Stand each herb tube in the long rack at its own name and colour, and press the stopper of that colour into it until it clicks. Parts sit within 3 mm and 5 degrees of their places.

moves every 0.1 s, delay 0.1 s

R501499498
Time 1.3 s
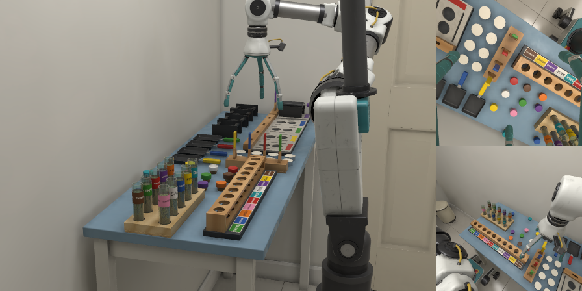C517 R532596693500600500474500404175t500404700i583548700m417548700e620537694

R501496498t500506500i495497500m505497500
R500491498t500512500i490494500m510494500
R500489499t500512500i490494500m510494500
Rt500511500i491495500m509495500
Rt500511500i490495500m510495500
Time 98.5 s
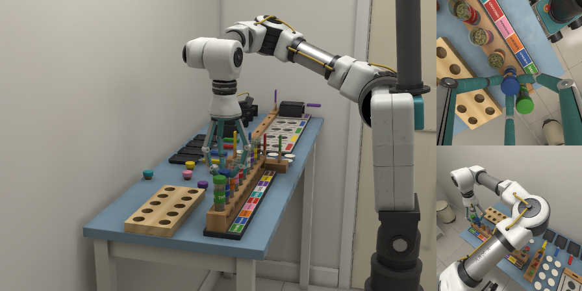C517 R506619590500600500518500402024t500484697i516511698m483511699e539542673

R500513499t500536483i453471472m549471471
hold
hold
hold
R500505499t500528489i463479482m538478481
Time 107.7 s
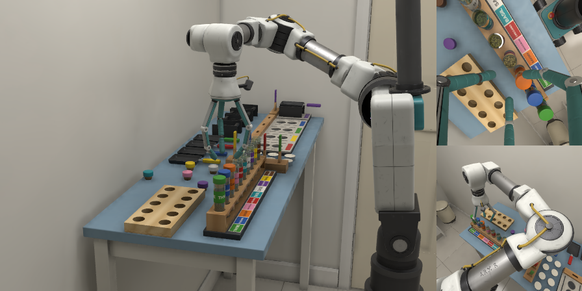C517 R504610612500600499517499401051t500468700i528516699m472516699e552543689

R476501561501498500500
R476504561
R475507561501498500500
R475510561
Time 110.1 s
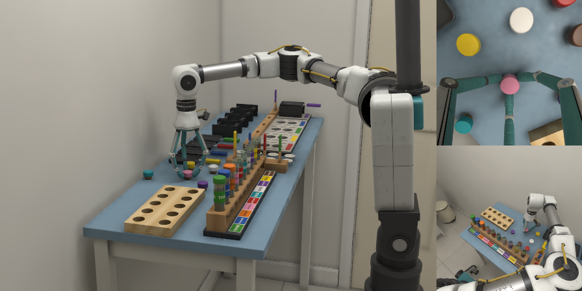C517 R478648674500600500524500403027t500480699i518510700m483510700e562567703

R501490498t500539482i454474473m546474472
R502479497t500539482i452473471m549471470
R504461492t500537483i452472471
R507448487501501500500t500536484i451472471m548470470e503477498
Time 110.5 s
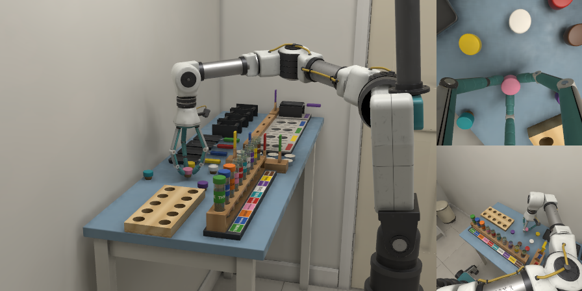C517 R478643673500600500524500403024t500484697i517510699m484511699e563564703

R512442477
R517443468502501500500
R522449459503501500500
R525457452503501500500
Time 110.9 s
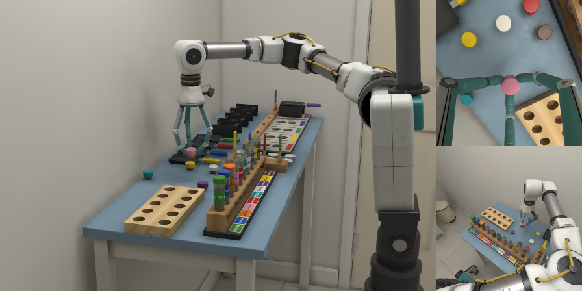C517 R484622662499600502523502403024t500484697i517510699m484511699e564555702

R528466446503501500500
R530473442503501500500
R532480440503501500500
R533485439503501500500e489483487
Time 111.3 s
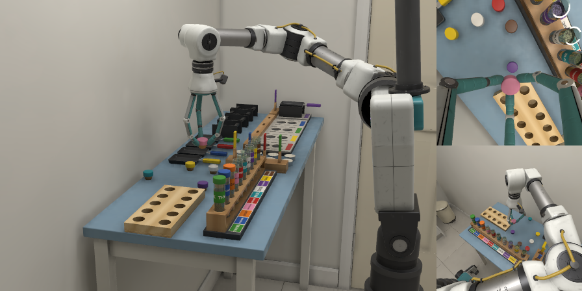C517 R493614645498600506522506403024t500484697i517510699m484511699e562549698

R533490438502501500500i451473470m548469469e486482483
R533494438502502500500e484482481
R533498438502502500500e479486477
R531500441502501500500
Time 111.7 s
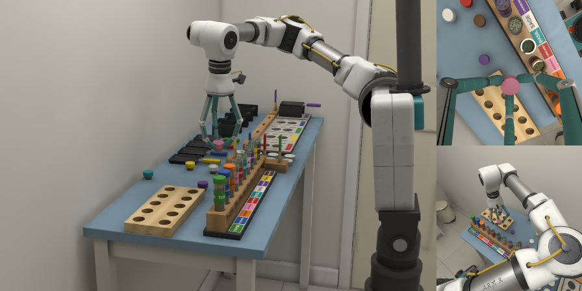C517 R505611625498600509520509402024t500483697i516510698m483510699e556542691

R525503452502501500500
R518505466502501500500
R511505481
hold
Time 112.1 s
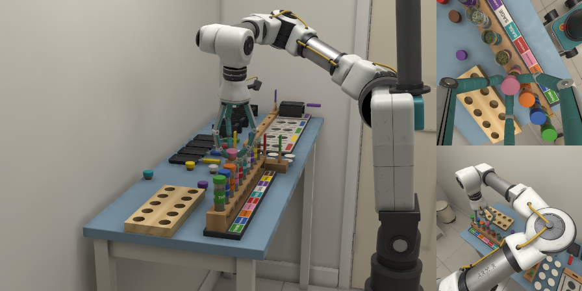C517 R512613612497599512519512403024t500483697i516510698m483510699e550539684

hold
R501499499t500535485i451473471m549471469
hold
hold
R501502499
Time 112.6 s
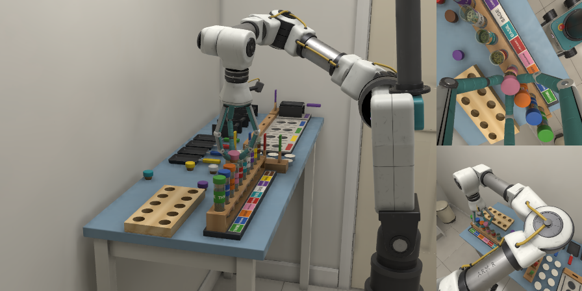C517 R512613611498599512519512402024t500483697i516510699m483510699e550539684

R501504500
R501507500
R500508500
R500509502494500499500
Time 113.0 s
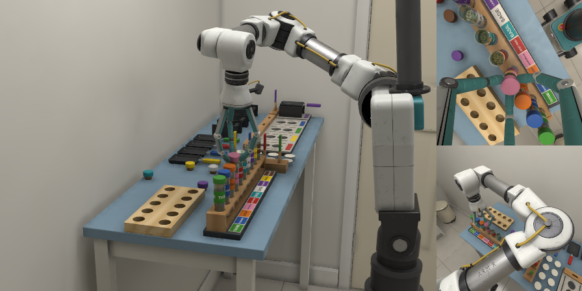C517 R512616612498599511519512402024t500483697i516510699m483510699e549540684

R499509504488500498500
R500511504489501498500
R501512502
R501512499498500500500
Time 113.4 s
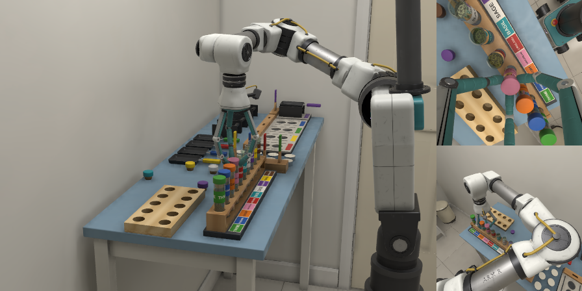C517 R512619613500600500518500402024t500483697i516510698m484510699e553546690

R500513498
Rt500537483i453472472m548472471
hold
R500511499
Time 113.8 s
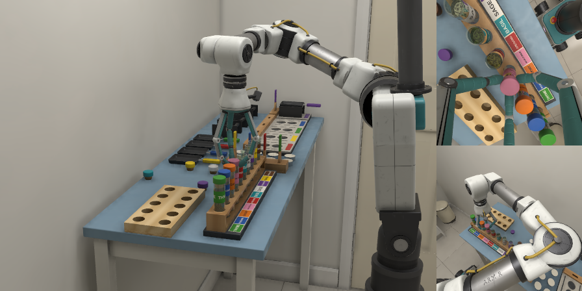C517 R512619612499600499518500402024t500483697i516510698m483510698e553547691

hold
hold
R501505499t500520493i475485489m526485489
R501500499t500501500i500500501m500500501
R501499499t500499500m499500500
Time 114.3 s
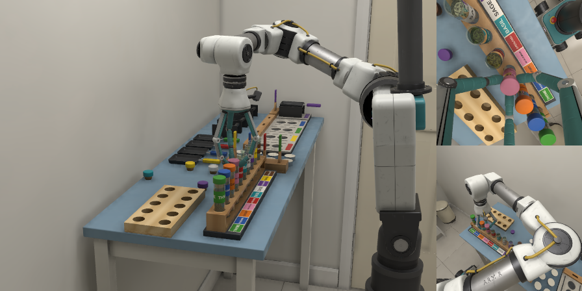C517 R512619612499600500518500402026t500482697i517510698m483510698e553547691

Rt500499500i501500500m499500500
Rt500498500i500500499m499500500
R501497499t500498500i501501500m499501500
R501490500t500489501i508505500m492505500
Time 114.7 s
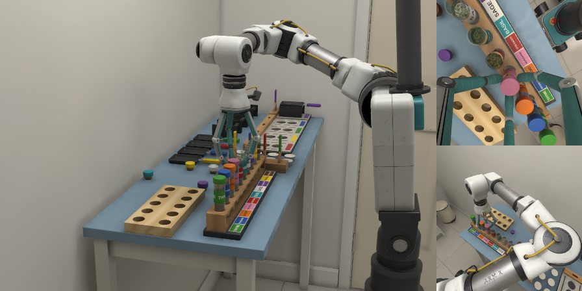C517 R512619612500600500518500402031t500479697i519511698m480511699e553547691

R501481503500499500500m491505500
R501471516500495500500i507504501
R502467531500490500500t500498501m498501501
R502472547500485500500t500499501e537501527
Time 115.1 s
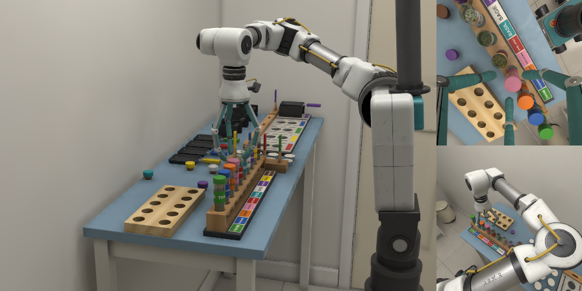C517 R512611617500600500523500403051t500469699i528516699m472516699e557545693

R503481558501483500500t500499501
R503491564501482500500
R504497565501482500500
R504500565501482500500
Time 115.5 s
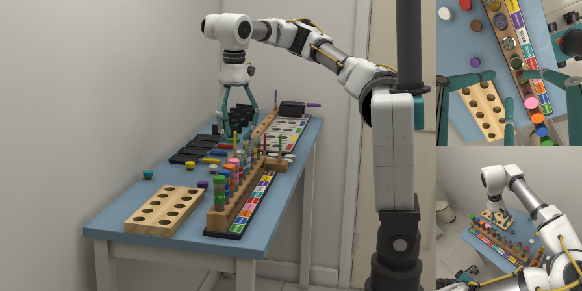C517 R513607638500600500543500410052t500468700i528516700m472516700e571548704

R503502565501483500500
R503506564501483500500
R503512563501482500500e536519516
R503522559501482500500e535518514
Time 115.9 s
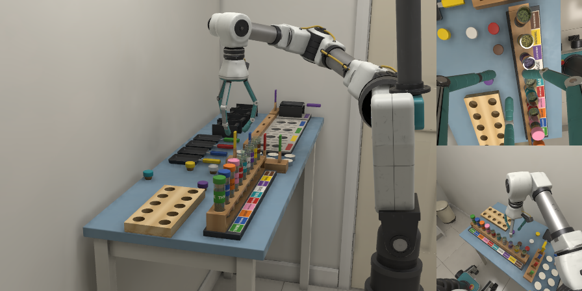C517 R513609661500600500561500420052t500468700i528516700m472516700e584555711

R503532554501482500500
R502543545501482500500
R502551536501482500500
R501557525501482500500
